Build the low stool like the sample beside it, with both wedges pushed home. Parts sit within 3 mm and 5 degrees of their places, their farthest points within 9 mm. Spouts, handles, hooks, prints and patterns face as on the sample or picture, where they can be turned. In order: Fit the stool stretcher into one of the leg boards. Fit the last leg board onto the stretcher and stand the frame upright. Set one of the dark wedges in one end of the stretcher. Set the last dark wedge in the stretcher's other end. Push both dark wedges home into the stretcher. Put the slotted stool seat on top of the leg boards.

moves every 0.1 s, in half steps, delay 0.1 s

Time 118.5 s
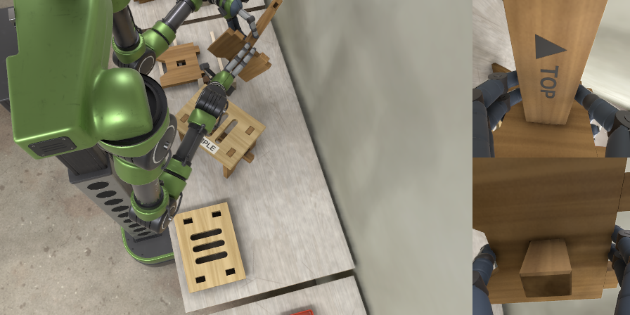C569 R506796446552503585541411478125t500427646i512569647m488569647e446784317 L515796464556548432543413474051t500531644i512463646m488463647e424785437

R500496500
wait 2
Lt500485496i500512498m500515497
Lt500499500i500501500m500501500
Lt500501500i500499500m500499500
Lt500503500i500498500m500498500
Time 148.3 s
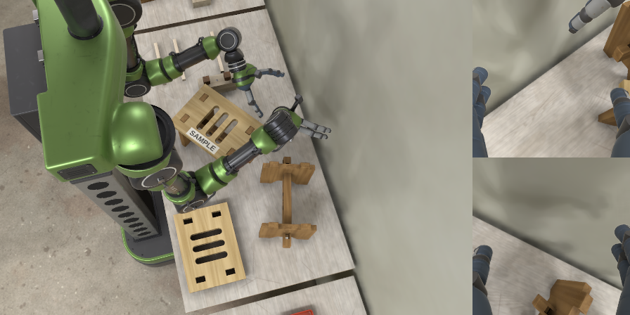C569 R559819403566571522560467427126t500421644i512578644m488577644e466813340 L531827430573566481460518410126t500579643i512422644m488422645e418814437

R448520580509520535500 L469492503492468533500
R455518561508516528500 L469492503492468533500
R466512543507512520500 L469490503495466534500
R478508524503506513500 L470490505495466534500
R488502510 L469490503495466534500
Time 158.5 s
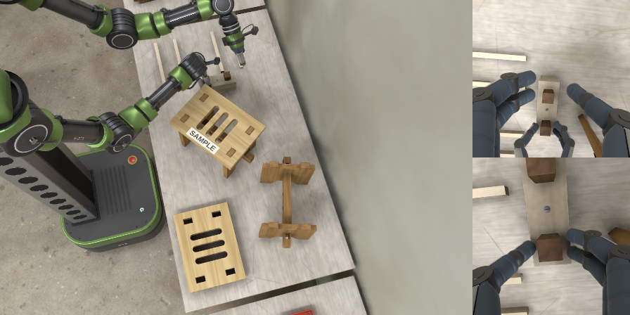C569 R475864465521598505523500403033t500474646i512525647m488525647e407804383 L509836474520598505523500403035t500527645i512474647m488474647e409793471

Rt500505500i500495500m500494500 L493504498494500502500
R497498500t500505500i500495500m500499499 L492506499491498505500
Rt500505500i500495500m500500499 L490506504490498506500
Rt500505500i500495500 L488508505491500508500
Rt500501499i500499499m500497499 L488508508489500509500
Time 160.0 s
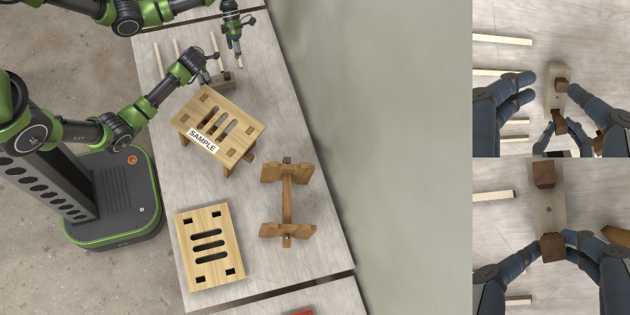C569 R475852465521598505523500403018t500484644i512518647m488519646e407804383 L503840484507599488525486404035t500527645i512474647m488474647e412789480

R500416494504502499500 L482518495510500494500
R508412485509506498500 L480520483512500492500
R519412470510510496500 L480522475512500492500
R537422451514510495500 L484522469511500491500
R554436434515510492500 L485522468509500492500
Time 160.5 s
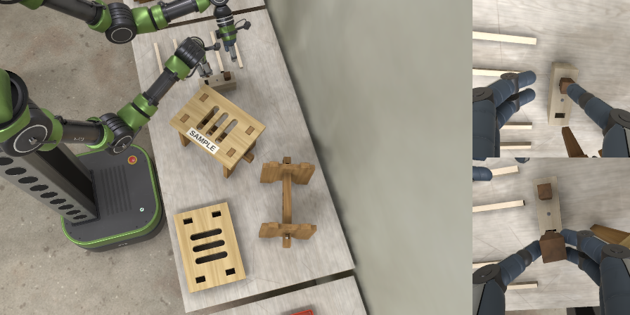C569 R478834462524597510519506402018t500484644i512518647m488519646e408804381 L499844481513599495524492403035t500527645i512474647m488474647e405795476

R569458418515508492500 L484522466509500492500
R577476409512506492500 L484522466509500495500
R582488402509502492500 L484522466509500495500
R583494404506500492500 L487522467508500493500
R584496405502496490500 L485522468508500493500
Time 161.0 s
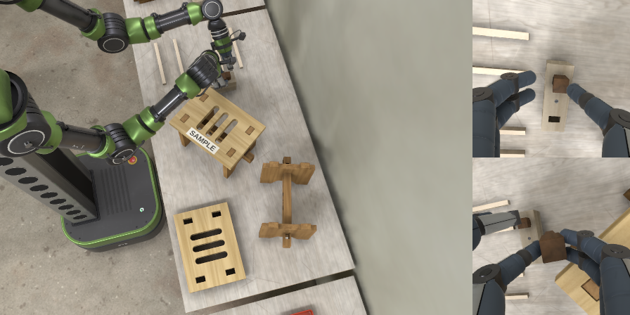C569 R495829443529594518516514402018t500484644i512518647m488519646e411806373 L497850475517598501524497403035t500527645i512474647m488474647e398800471

R584496408499492490500 L489516472506500495500
R576490417498488489500 L489512478505500496500
R566488429496486490500 L492508485503500497500
R547484451498486491500
R529486469498490494500
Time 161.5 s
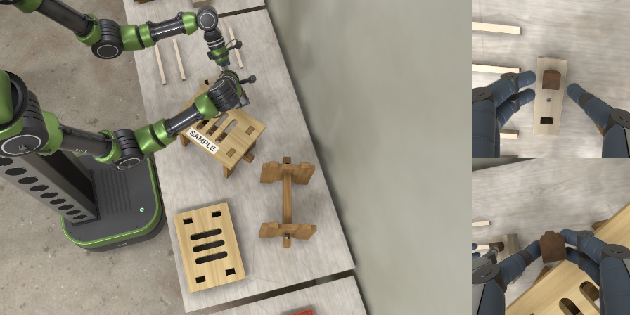C569 R511827427534592520525511404018t500484644i512518647m488519646e419803368 L495853470520598505524500403035t500527645i512474647m488474647e395803468

R514490485497494497500
hold
hold
hold
L499502498
L499506498
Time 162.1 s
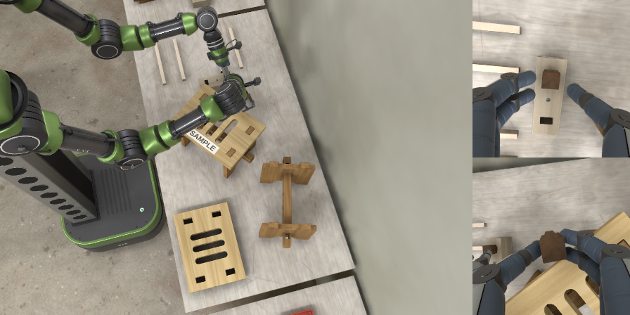C569 R513826425535592520528510404018t500484644i512518647m488519646e421802368 L495853470520598504524499403035t500527645i512474647m488474647e395803468

Rt500515494i500482492 L500516500
L498524501
L498532501
L497536500
L497536500
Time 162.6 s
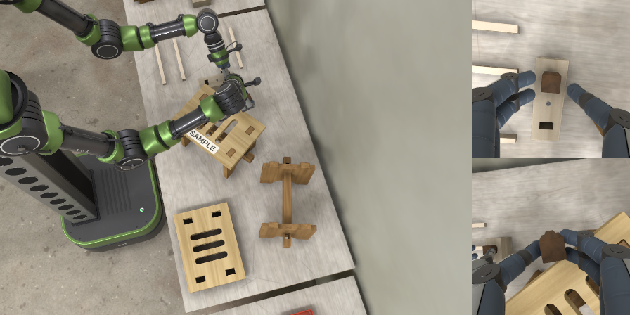C569 R513826425535592520528510404018t500484644i512518646m488519646e421802368 L495857471520598504524499403035t500527645i512474647m488474647e395803468

L497532500
L497524500
L499516498
hold
hold
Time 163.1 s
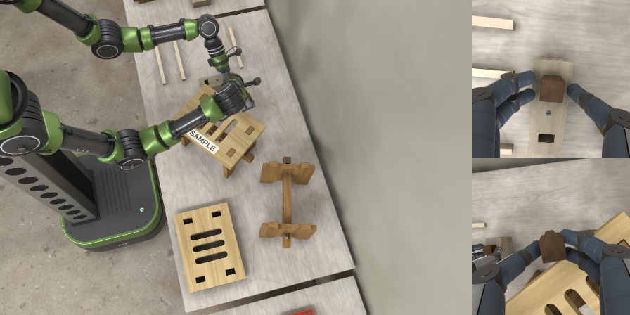C569 R513826425535592520528510404018t500484644i512518646m488519646e421802368 L495863471520598504524499403035t500527645i512474647m488474647e395803468

hold
R499492493 L497498500502500499500t500496500i500505500m500505500
R502484485499500498500 Lt500495500m500506500
R506468471499502498500 L497500500t500495500i500505500m500501500
R510454457496506498500 Lt500495500i500505500m500500499
R514440443494508500500 Lt500495500i500505500
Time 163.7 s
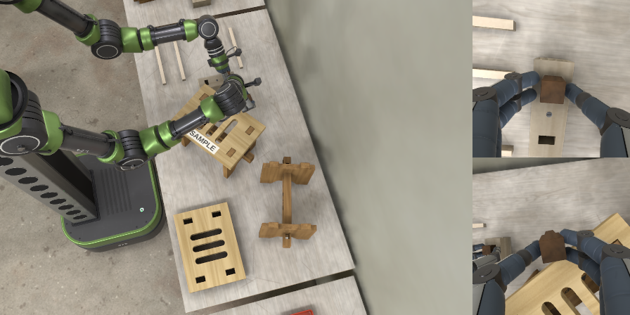C569 R514823422535592519527509404018t500484644i512518646m488519646e422802367 L495864471521598505524500403027t500522645i512479647m488476647e394803468

R516432436494508500500 Lt500495500i500505500
R517432435494508500500 Lt500499500i500501500m500501500
R512440441494508500500 L497496500t500494497i500506497m500507498
R510454454 L497494500t500487494i500511495m500513496
R506468471497504500500 L497490500t500482492i500515494m500517495
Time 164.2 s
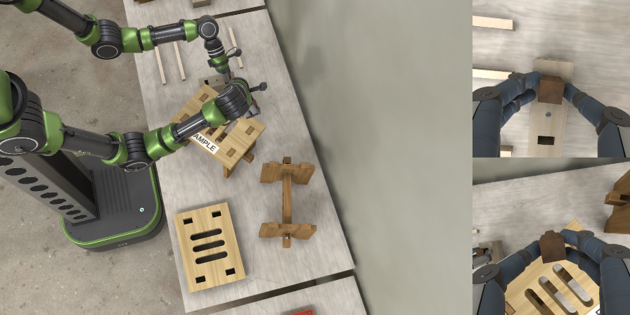C569 R517810409537592513521505402018t500484644i512518646m488519646e427800365 L495864471521598505524500403022t500518645i512482647m488475647e394803468

R502482485 L499482498i500515494
L499470498i500516494
R497496497 L497460500i500517494m500510497
L497452500
L498442501
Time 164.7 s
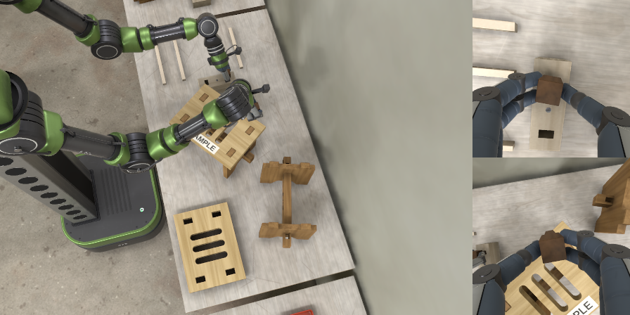C569 R518807406537592512520505402018t500484644i512518646m488519646e428799364 L495859470521598505524500403018t500516644i512482646m488481646e394803468

L498432501
L500422503500500497500
L501414507498500494500
L503404516497500487500
L507396526495498483500
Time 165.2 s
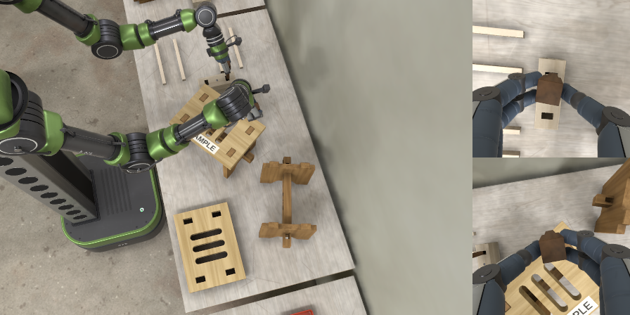C569 R518807406537592512520505402018t500484644i512518646m488519646e428799364 L495843471523597504524499403018t500516644i512482646m488480646e395803469

Rt500514495i500482492m500489496 L508394533496498477500
L509400535496498474500
L505422530496498477500
R497498500 L501446520497498484500
L499472511
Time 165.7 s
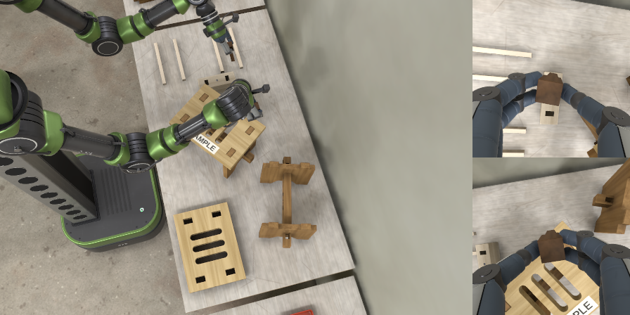C569 R518807406537592512520504402018t500483645i512517646m488518645e428799364 L498823478538592502525492403018t500516644i512482646m488480646e394803472

hold
hold
L499498498
hold
hold
Lt500485494i500518493 B503497496
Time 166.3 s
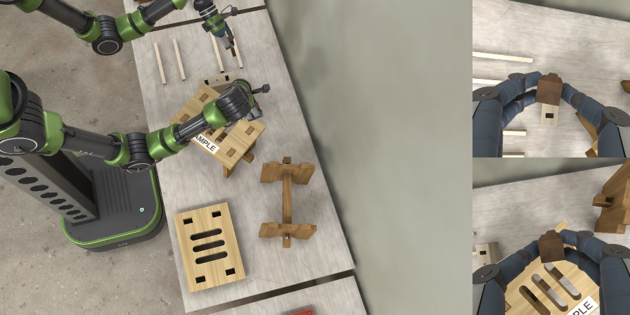C569 R518807407537592512520504402018t500483645i512517646m488518645e428799364 L498821479540592502525491404018t500516644i512482646m488480646e394803472

B508487484
B515474467
B521462451
B526453441
B528449436
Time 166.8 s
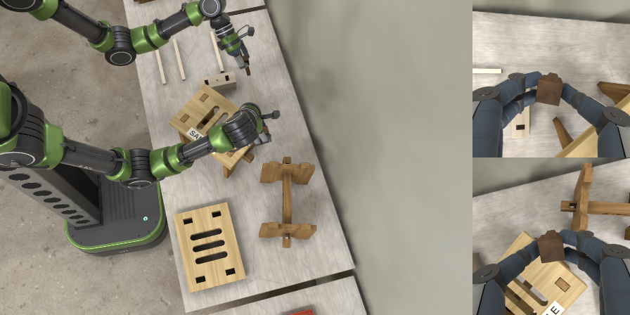C569 R529807372538592506507504400018t500483645i512517646m488518645e434799341 L519821446540592496512490401018t500516644i512482646m488481646e415803452

B528450437
B525456443
B519466456
B512478471
hold
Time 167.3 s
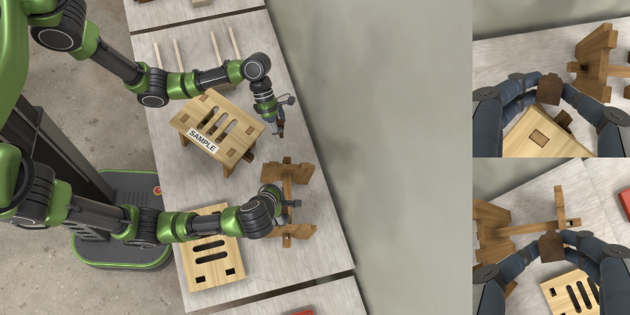C569 R536808318539592501489505401018t500483645i512517646m488518645e437799308 L540821393538592490494492401018t500516644i512482646m488481646e438803421

hold
hold
Rt500516494i500483493m500490497 L500498504498500499500
hold
hold
